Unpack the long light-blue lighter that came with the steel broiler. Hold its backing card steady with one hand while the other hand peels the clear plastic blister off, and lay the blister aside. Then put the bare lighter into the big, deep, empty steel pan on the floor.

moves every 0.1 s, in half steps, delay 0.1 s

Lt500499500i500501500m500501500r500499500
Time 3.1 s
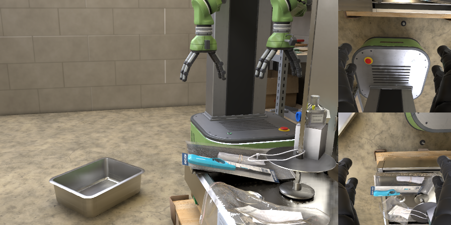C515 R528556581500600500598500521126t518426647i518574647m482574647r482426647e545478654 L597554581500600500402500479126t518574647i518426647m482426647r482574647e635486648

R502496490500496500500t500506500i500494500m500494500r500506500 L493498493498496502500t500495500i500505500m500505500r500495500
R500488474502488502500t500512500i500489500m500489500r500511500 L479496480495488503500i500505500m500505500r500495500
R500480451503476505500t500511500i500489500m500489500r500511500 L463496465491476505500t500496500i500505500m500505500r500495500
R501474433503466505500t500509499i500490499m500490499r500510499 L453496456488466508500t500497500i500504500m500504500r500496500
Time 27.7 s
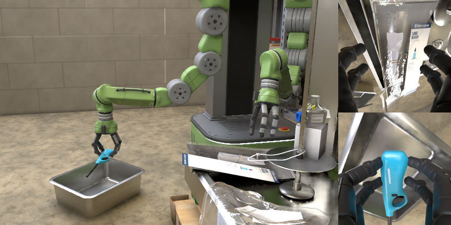C515 R430643613500600500600500493031t519478646i518525646m482524646r482474646e506579625 L576598545482592465508466406089t518553647i518448647m482447647r482553647e620583622

R500524502
R500546502
R500566502
R500580500
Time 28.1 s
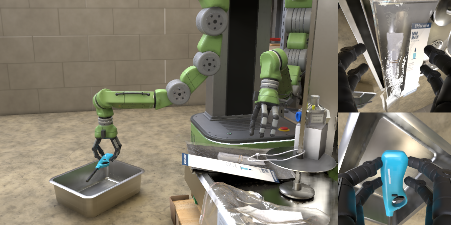C515 R430650614500600500600500493031t519478646i518525646m482524646r482474646e506579625 L576598545482592465508466406089t518553647i518448647m482447647r482553647e620583622

R500586500
R502584500
R502582500498498502500
R500572500
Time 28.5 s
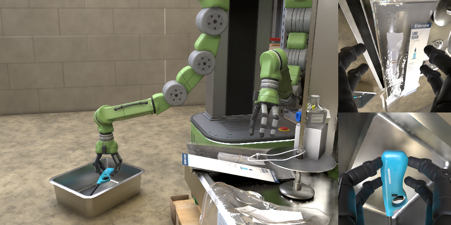C515 R430668614501600500600499493031t519478646i518525646m482524646r482474646e502580624 L576598545482592465508466406089t518553647i518448647m482447647r482553647e620583622

R500558500500500502500
R500542500
R500530500
R500520500t500517494i501475491m501474490r501526491
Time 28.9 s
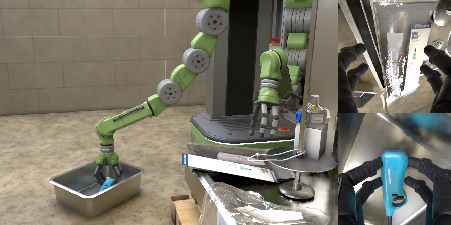C515 R430679613501600500600499494031t519478646i518525646m482524646r482474646e496579623 L576598545482592465508466406089t518553647i518448647m482447647r482553647e620583622

Rt500504499i500494499m500493499r500507499
R500502500t500499500i500501500m500501500r500499500
Rt500499500i500501500m500501500r500499500
Rt500499500i500501500m500501500r500499500
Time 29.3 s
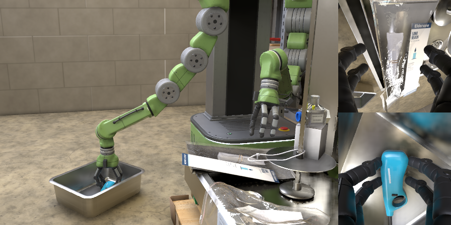C515 R430681614500600500600500494035t519476646i518527646m482526647r482472646e495578623 L576598545482592465508466406089t518553647i518448647m482447647r482553647e620583623

Rt500498500i500501500m500501500r500498500
Rt500493500i500505500m500506500r500494500
Rt500493500i500506500m500507500
Ri500504500m500505500r500497500
Ri500501500m500502500r500500501
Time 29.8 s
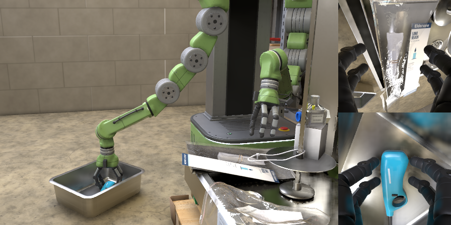C515 R430681614500600500600500494047t519469646i518532646m482532647r482467646e494578623 L576598545482592465508466406089t518553647i518448647m482447647r482553647e620583622

Rr500501500
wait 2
R500476500
R500454500
R500430500
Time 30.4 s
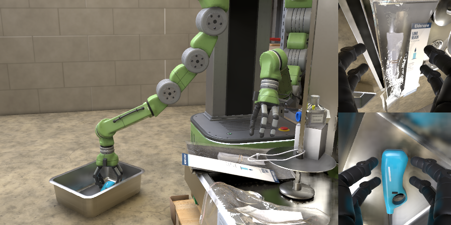C515 R430678613500600500600500494048t519468646i518533646m482533647r482468646e496578623 L576598545482592465508466406089t518553647i518448647m482447647r482553647e620584622

R502416500
R502402500
R504394501t500497500i500503500m500503500r500497500
R514390502500500502500t500491500i500509500m500508500r500491500
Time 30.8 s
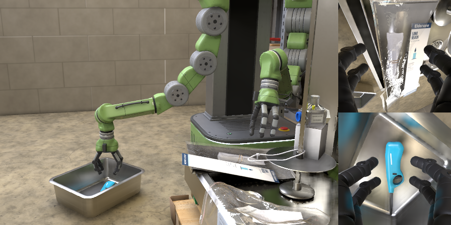C515 R430661614499600500600501494049t519468646i518533646m482533647r482468646e504581625 L576598545482592465508466406089t518553647i518448647m482447647r482553647e620583622

R526394504499500508500t500486500i500514500m500514500r500486500
R537406506498500510500t500484500i500517500m500517500r500483500
R541418507498500512500t500483500i500518500m500518500r500482500
R536436506498500510500
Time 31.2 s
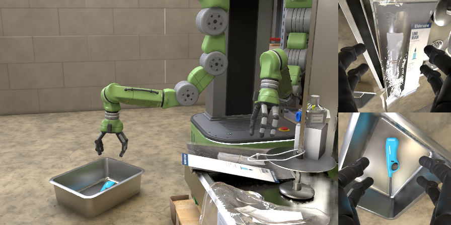C515 R435640614493600499600507494081t519451647i518548647m482548647r482452647e514581626 L576598545482592465508466406089t518553647i518448647m482447647r482553647e620583622

R526454504499500506500
R514476502500500502500
hold
R502498500
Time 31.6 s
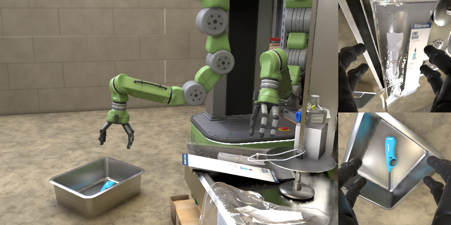C515 R440632615488599499599512493099t519442646i518558647m482558647r482443647e522581627 L576598545482592465508466406089t518553647i518448647m482447647r482553647e620583622

hold
hold
hold
hold
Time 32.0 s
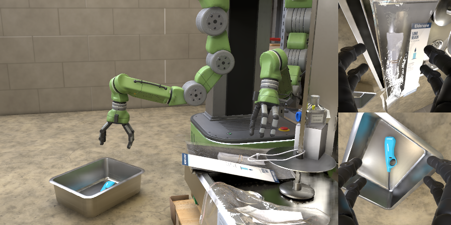C515 R440632615488599498599512493099t519442646i518558647m482558647r482442647e522581627 L576598545482592465508466406089t518553647i518448647m482447647r482553647e620583622

hold
hold
hold
hold
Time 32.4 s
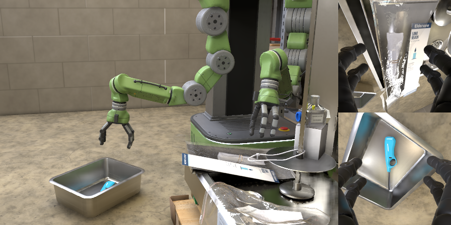C515 R440632615488599498599512493099t519442646i518558647m482558647r482442647e522581627 L576598545482592465508466406089t518553647i518448647m482447647r482553647e620583622

done
